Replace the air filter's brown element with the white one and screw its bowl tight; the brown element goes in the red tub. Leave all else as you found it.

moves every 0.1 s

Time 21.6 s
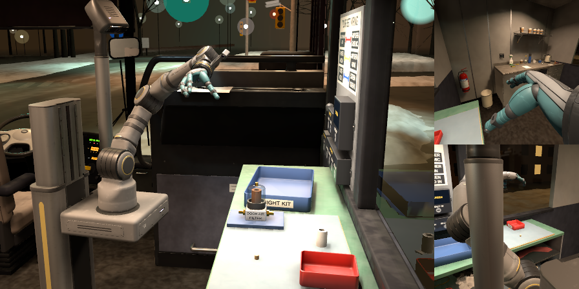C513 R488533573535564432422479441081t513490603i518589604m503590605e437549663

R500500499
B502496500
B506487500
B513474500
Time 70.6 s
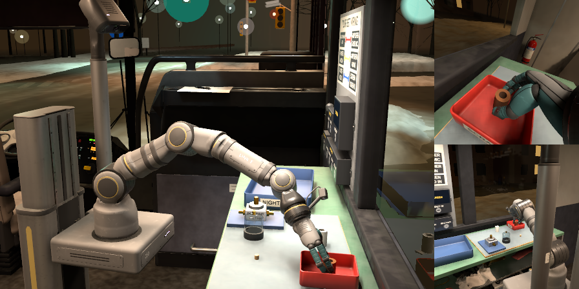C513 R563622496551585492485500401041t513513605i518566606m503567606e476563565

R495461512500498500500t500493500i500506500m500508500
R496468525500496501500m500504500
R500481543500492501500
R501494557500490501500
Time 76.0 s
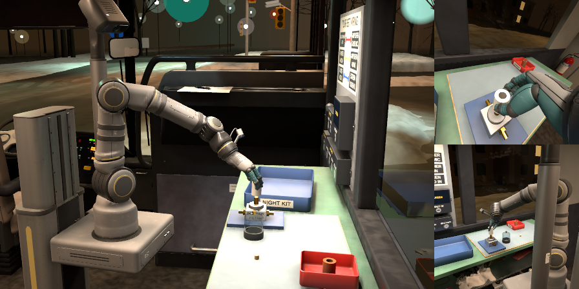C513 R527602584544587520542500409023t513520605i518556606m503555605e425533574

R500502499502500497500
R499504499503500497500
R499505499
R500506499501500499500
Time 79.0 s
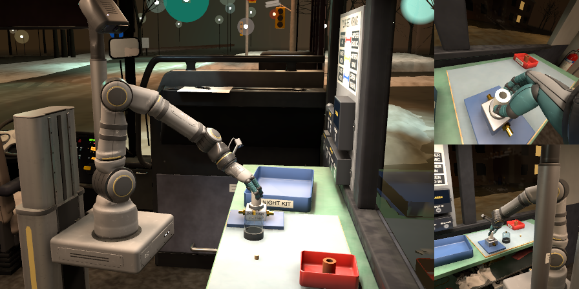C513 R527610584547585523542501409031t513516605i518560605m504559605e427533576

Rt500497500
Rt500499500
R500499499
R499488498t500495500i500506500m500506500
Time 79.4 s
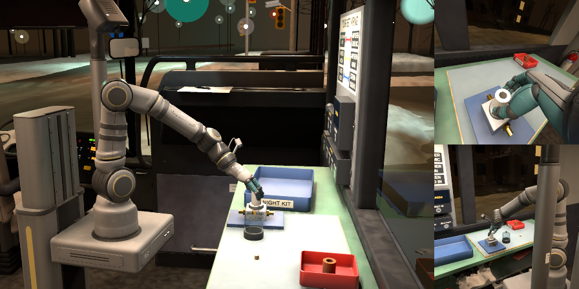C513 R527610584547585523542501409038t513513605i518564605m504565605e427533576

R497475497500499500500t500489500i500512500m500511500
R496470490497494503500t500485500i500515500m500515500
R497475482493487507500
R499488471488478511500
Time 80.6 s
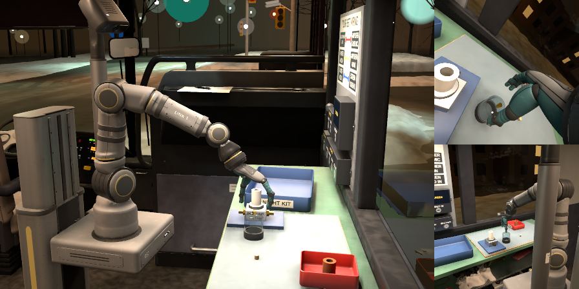C513 R525608558502600503592500461071t513497605i518581605m504581605e426534571

R500501494497496502500
hold
hold
hold
hold
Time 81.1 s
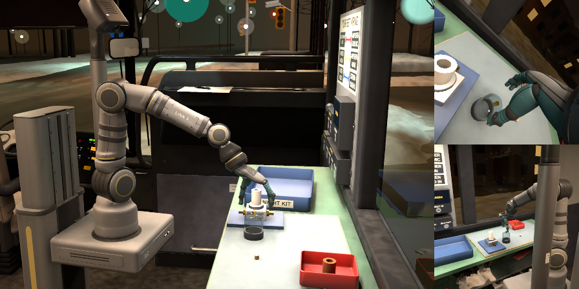C513 R525608557500600500593500464071t513497605i518581605m504581605e427534572

R500500500
hold
hold
hold
R500510499t500504500i500496500m500496500
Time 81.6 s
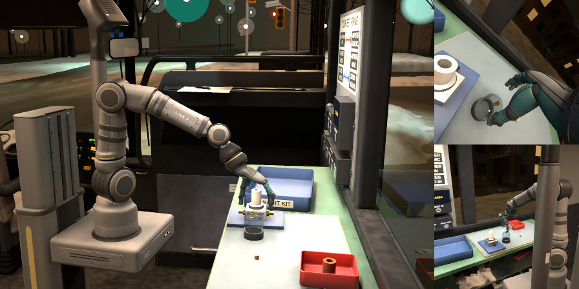C513 R525608557500600500593500464071t513497605i518581605m504581605e427534572

R499520499
R499528498t500502500i500499500m500499500
R499529498t500504500i500497500m500498500
R499527498t500501500m500498500
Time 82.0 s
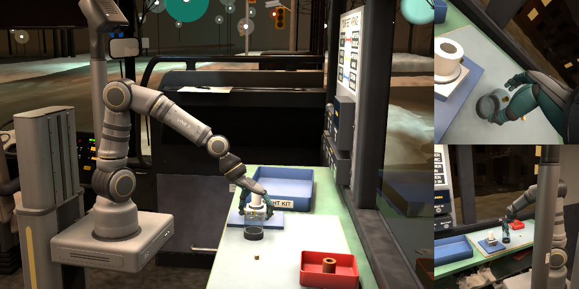C513 R525617556500600500593500464062t513502605i518576605m504577605e430534575

R499524498t499506500i500492500m500492500
R500516498t499510500i500488500m500488500
Rt500510500m500489500
Rt500500499i500501500m500495500
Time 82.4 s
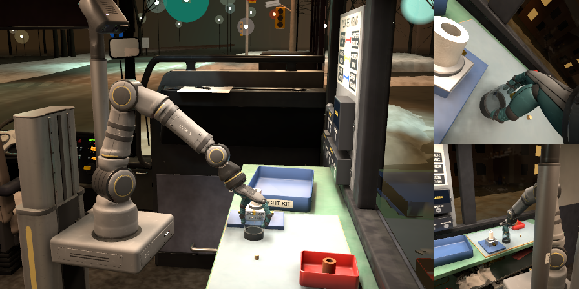C513 R525622556500600500593500464049t512507605i518568605m504568605e434534579

Rt501505500i499497500m500500499
Rt501513499i499493499m500498499
R499501500t501519498i499488498m500496499
hold
Rt501519498i500487498m500493499
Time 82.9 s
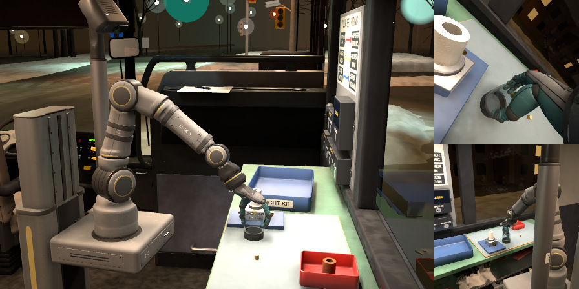C513 R524622556500600500593500464048t513508604i518568605m504568605e434534579

Rt501518498
R500493499500495500500
R500480500500485500500
R501463501500475500500
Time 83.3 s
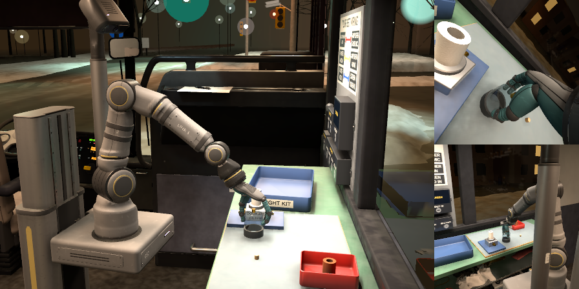C513 R524619556500600500596500473047t513508604i518568605m503568605e433534577

R501449504501467500500
R501446507501467499500
R501452508501472499500e486500485
R501460510500475500500e493500490
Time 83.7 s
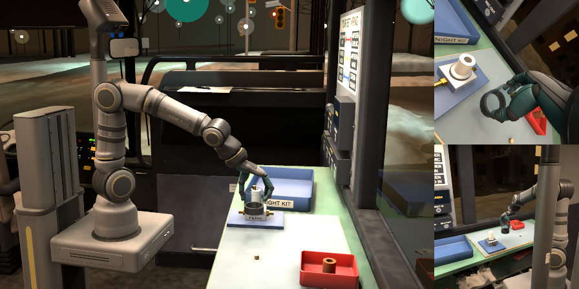C513 R525602558500600500600500508047t513508604i518568605m503568605e426534571

R502465513500472500500e502500497
R502471517500467501500
R502478519500463500500
R503486520500463500500
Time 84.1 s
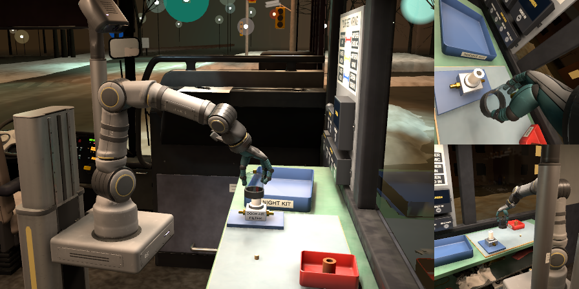C513 R525594563499600500592501539047t513508604i518568605m503568605e428534573

R503492517501467499500
R503497516501468500500
R502500517501465500500
R502501519500463500500
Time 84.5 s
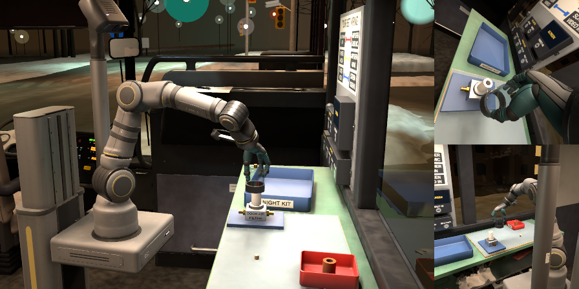C513 R526592570500600500565500576047t513508604i518568605m503568605e439536581

R503501519500463500500
R502500516500468500500
R502500513501473501500
R501502514501474501500
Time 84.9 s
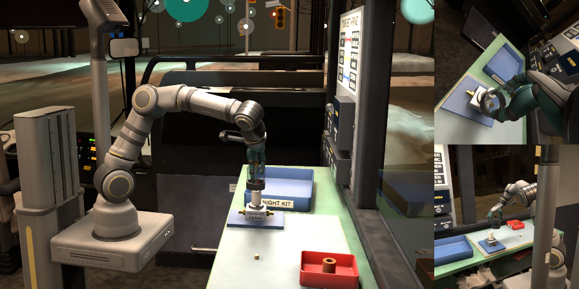C513 R526592576500600500533500594047t513508604i518568605m503568605e450540584

R502505518500470501500e526515506
R502507521500468500500e526517507
R502507520500470500500
R501506514501478500500
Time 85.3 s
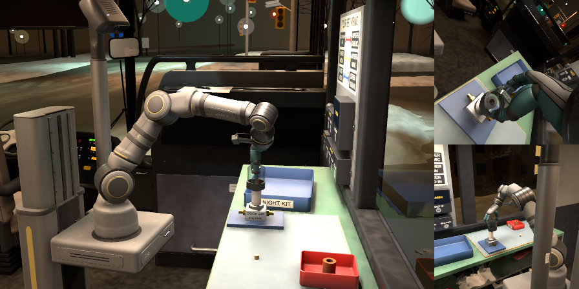C513 R527594582500600500502500600047t513508604i518568605m503568605e458545586

R501503507
hold
hold
R500499499500500500500
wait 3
R500500499500500499500
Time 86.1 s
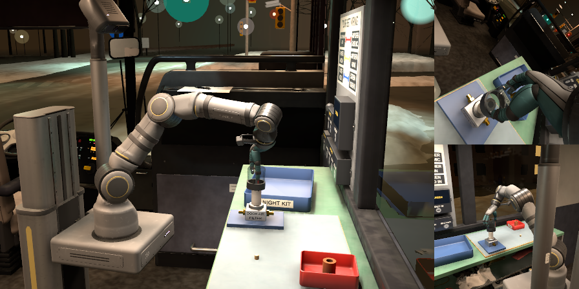C513 R527595584500600500491500600047t513508604i518568605m503568605e460547586

R501501500499500498500
R501503500
R501505500
R500506500
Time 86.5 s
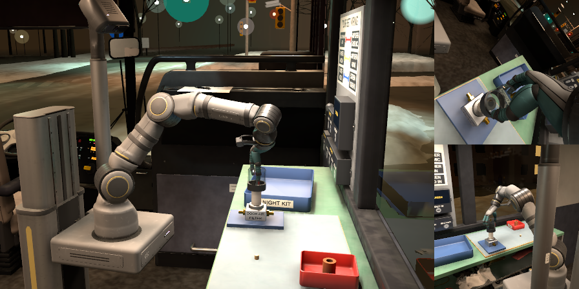C513 R528596584502600499491501600047t513508604i518568605m503568605e460546586

R500507500
R500507500
R500507499
R499506499
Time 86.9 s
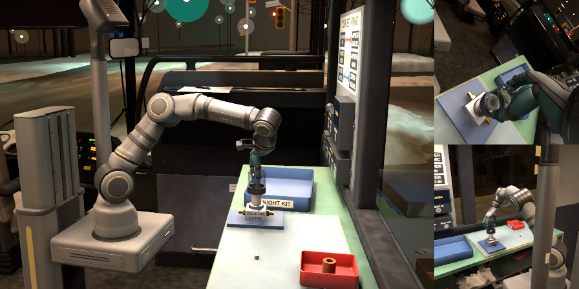C513 R528598584502600499491501600047t513508604i518568605m503568605e460547587

R499506499
R500506499
R500507499
R500507499
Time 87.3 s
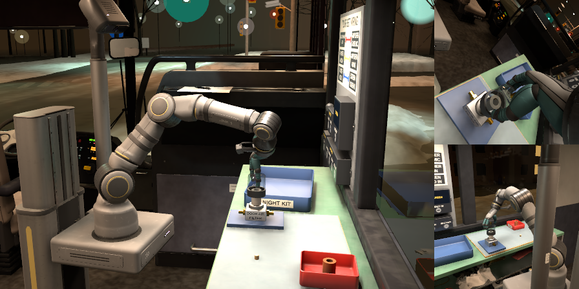C513 R528601584501600499491501600047t513508604i518568605m503568605e460547587

R500507499
R500506499
R500506499
R500506499
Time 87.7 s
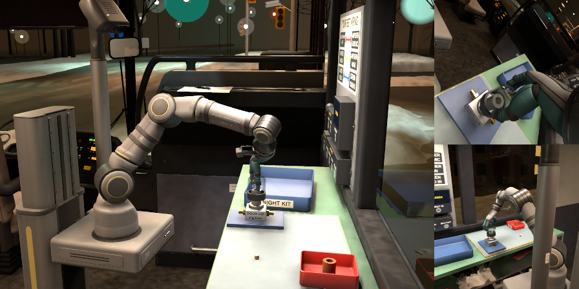C513 R528603584501600499491501600047t513508604i518568605m503568605e460547587

R500507499
R500507499
R500507499
R499506500
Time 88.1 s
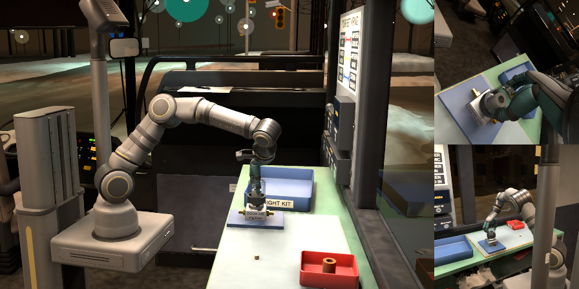C513 R528606584502600499491501600047t513508604i518568605m503568605e461547587

R499506500
R500506500
R500507499
R500507499
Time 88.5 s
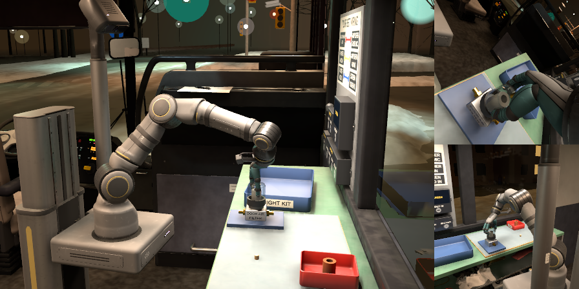C513 R528608584502600499491501600047t513508604i518568605m503568605e461548587

R500507499
R500505499i498487498m501493499
R500499499
hold
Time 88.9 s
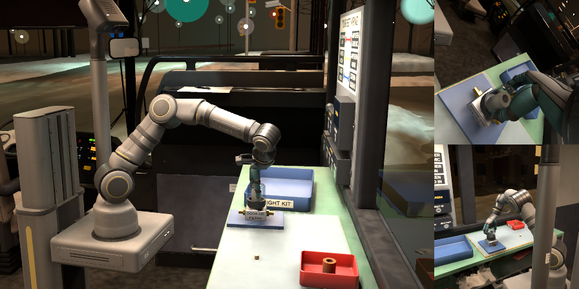C513 R528609584502600500491501600047t512508604i518568605m504568605e461548587

hold
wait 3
R500500498500506501500
R500500497501514501500t501520497i499486498
R500500498501530501500
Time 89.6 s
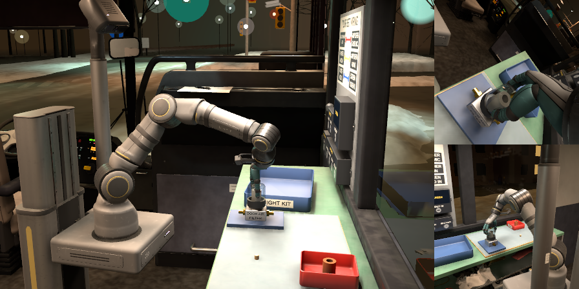C513 R528609584501600499494501600047t512508604i517568605m504568605e460547587

R500500498500545500500
R500500498500559500500e451473500
R500500498500566500500
R500500498501565500500
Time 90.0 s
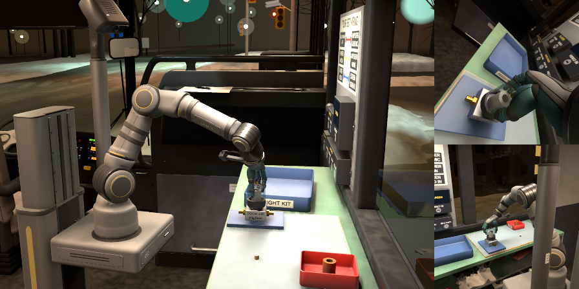C513 R528609584500600499553501585047t512509604i517568605m504568605e446539587

R499500498500560500500
R499501497500554500500
R499501498500548500500
R500501498500543499500t502517498i499483498m500490498
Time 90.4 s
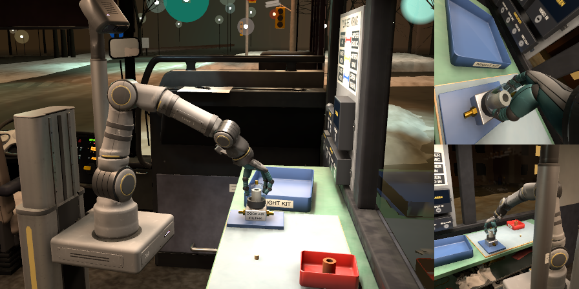C513 R528609584499600499594501534047t512510604i518570605m504570605e431534578

R500500499500539499500
R500500499500540499500
R500500499500544499500
R500500498500548499500
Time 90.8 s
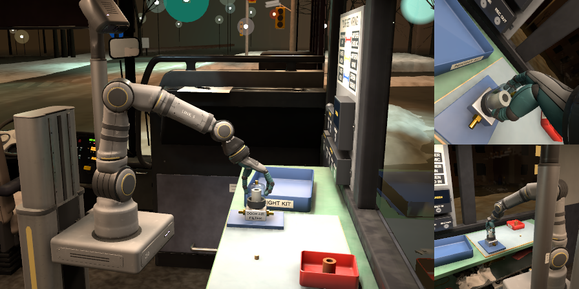C513 R528609584499600500599501487047t513510604i518570605m503569605e429534575

R500500498499555499500
R500500498499563500500
R500500498499569500500
R500500498499572500500t499519498m501492499
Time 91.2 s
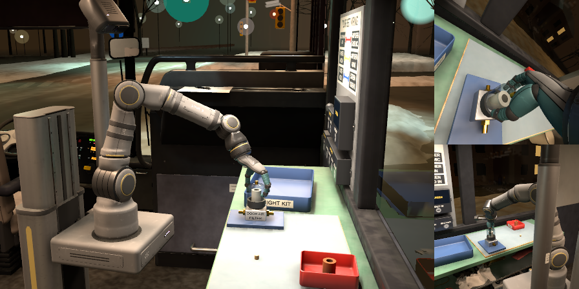C513 R528609584500600501568501427047t514508605i518568605m503568605e435536588

R499500499499569500500
R499500499499564500500t499518498i499487498m501494499
R499501500500551500500t500509500i500495500m500497500
R499501500500536500500t501500500i500501500m499500500
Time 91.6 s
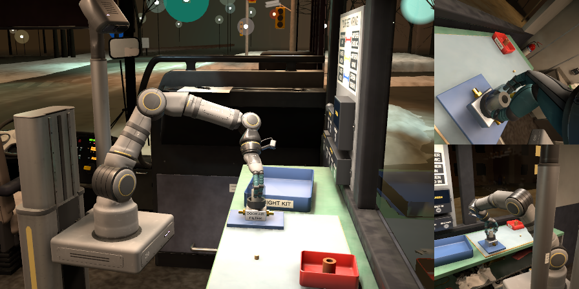C513 R528609584500600500499500400048t512507605i518568605m504568605e449546604

R499500500500516500500t501499500i500501500m500501500
R499500500500499500500t501498500i499501500m500501500e499502504
R500500499500478500500t501498500i499502500m500502500e483488496
R500500499500460500500t501496500i500503500m500504500
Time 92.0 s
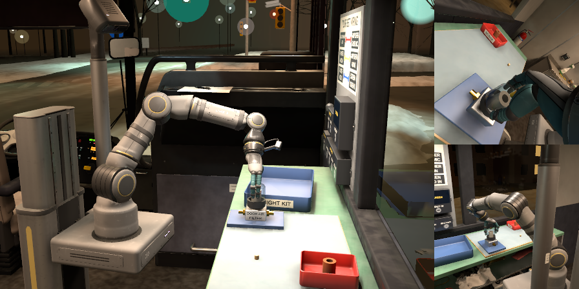C513 R528609584500600500491500400052t513506605i517571605m504570605e450548606

R500499499500445500500t500497500i500505500m500506500
R499499499500436500500t499499500i500504500m500504500
R499500500500431500500i500502500
R499500500500429500500
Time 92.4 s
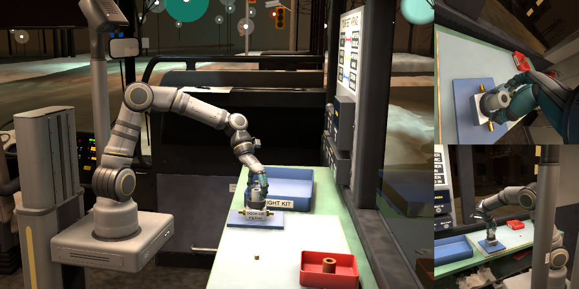C513 R528609584500600500548500412059t513503605i517575606m504575605e437537592

R499500500500434500500
R499500500500442500500
R500500499501449500500
R500499499501454500500
